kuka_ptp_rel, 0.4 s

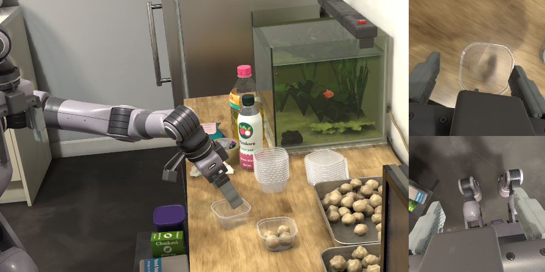R joints 137 -8 -107 57 -39 98 -118, 400 51 285, 0 0 -100, 0 -100 0, 94. L joints 76 35 -53 61 -141 103 -106, 607 418 72, 19 38 -91, 89 -46 -1, 94. Torso joints 199. Camera 1448 -483 748, -65 65 -40, 73 67 -9

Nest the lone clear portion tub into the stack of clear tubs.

R: PTP_REL {A1 -0.02, A2 -0.03, A3 0.00, A4 -0.22, A5 0.01, A6 0.14, A7 -0.12}
L: PTP_REL {A1 1.50, A2 -1.46, A3 -2.56, A4 -3.49, A5 0.08, A6 -1.89, A7 1.47}
